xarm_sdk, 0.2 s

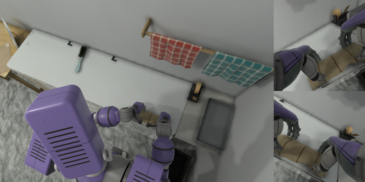R 366 -152 856, -14 15 -98, 99 -1 -14, 47, tips 15 17 124, 21 78 125, 4 79 125, -12 78 122. L 368 -25 855, -14 -14 -98, -99 1 14, 50, tips 15 -15 125, 21 -79 125, 4 -80 125, -13 -78 122. Base. Camera 144 -190 1965, 30 21 -93, 39 -92 -8
right.set_servo_cartesian([365.9, -152.2, 855.5, -171.6, -8.5, 88.2])
right.set_gripper_position(416)
right.move_thumb(15.4, 16.8, 124.4)
right.move_index(21.1, 78.3, 125.4)
right.move_middle(4.0, 79.2, 125.2)
right.move_ring(-12.3, 78.4, 121.7)
left.set_servo_cartesian([368.2, -24.9, 854.8, 171.8, -8.0, -89.7])
left.set_gripper_position(439)
left.move_thumb(15.1, -15.0, 124.6)
left.move_index(20.9, -79.1, 125.3)
left.move_middle(3.9, -80.1, 125.2)
left.move_ring(-12.6, -78.1, 121.8)
base.move(0.0, 0.0, 0.0)

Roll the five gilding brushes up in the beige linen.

right.set_servo_cartesian([369.5, -149.3, 849.4, -175.6, -9.5, 88.8])
right.set_gripper_position(373)
right.move_thumb(15.4, 21.8, 124.4)
right.move_index(21.1, 75.3, 125.4)
right.move_middle(4.0, 77.2, 125.2)
right.move_ring(-12.3, 77.6, 121.7)
left.set_servo_cartesian([371.4, -29.0, 848.7, 176.3, -9.5, -90.4])
left.set_gripper_position(397)
left.move_thumb(15.1, -20.0, 123.6)
left.move_index(21.0, -76.1, 125.3)
left.move_middle(3.9, -78.1, 125.2)
left.move_ring(-12.6, -77.4, 121.8)
